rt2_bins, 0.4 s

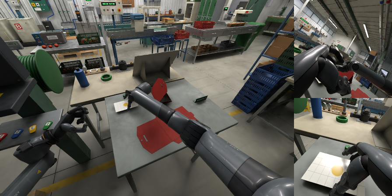R 689 153 851, -16 41 -90, 95 30 -3, 71, tips 17 -13 122, 29 105 124, 6 44 75, -13 40 67. L 425 267 1007, 20 -97 -12, -90 -13 -41, 23, tips 17 -19 108, 26 -73 109, 6 -44 75, -13 -40 67. Base. Camera 134 2 1394, 75 1 -67, 2 -100 0

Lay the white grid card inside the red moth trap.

0 126 132 119 128 128 128 67 128 128 128 128 128 128 128 128 128 128 128 128 128 128 128 128 128 128 194 128 128 128 128 128 128 128 128 128 128 128 128 128 128 128
